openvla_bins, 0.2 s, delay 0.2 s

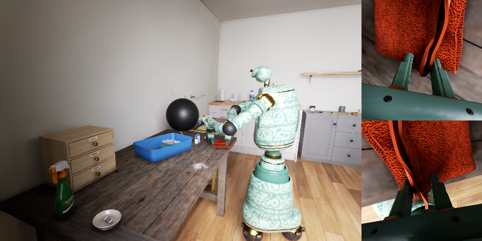R 383 185 1658, 2 78 63, 25 -61 75, 28. L 276 177 1684, 23 79 57, -24 62 -75, 28. Base. Camera 539, 0 -98 -19

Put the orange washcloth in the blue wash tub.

126 130 120 110 127 133 65 126 129 120 110 128 133 66 128 128 128
